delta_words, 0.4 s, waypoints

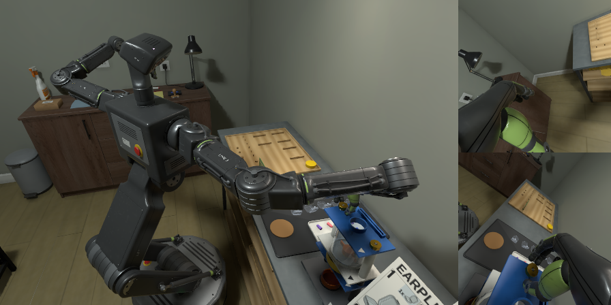R 311 541 543, -2 100 4, -13 -4 99, 32, tips 15 23 124, 24 70 125, 7 70 126, -10 41 65, -21 39 59. L -458 430 1394, 0 100 0, -67 0 -74, 96, tips 15 12 123, 21 -106 124, 4 -106 125, -13 -107 122, -28 -104 102. Base. Camera 815, -1 55 84, 100 3 0

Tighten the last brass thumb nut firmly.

R down 1 near 1 tipnear 1 cw 2 close 10t500505500i500496500m500494500l500500499 L right 1 tipaway 0
